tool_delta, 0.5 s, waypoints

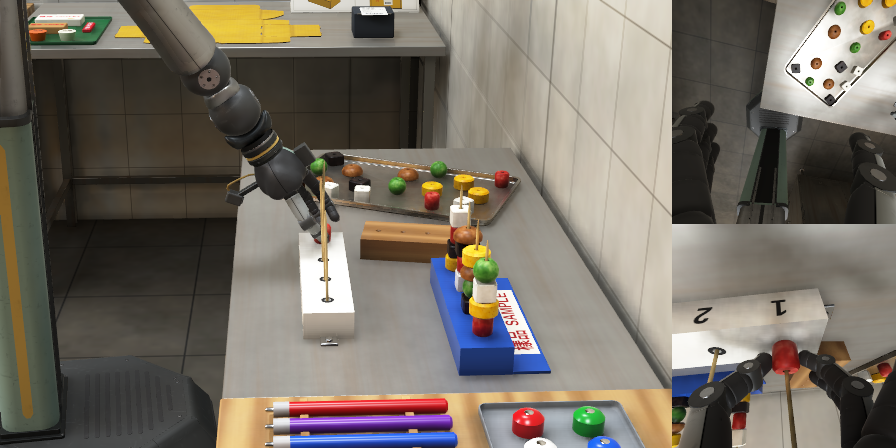R -21 654 1620, 54 84 5, -5 -3 100, 23, tips 0 -20 144, 23 106 126, 0 21 147, -23 33 146. L -41 312 2144, 0 100 0, 19 0 -98, 126, tips 0 76 145, 23 -74 147, 0 -74 147, -23 -74 147. Base. Camera 717, 0 37 93, 100 0 0

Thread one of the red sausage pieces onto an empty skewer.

R499500500499500501509t500494500i500500500m500503499r500501501 L500500500 B500500500
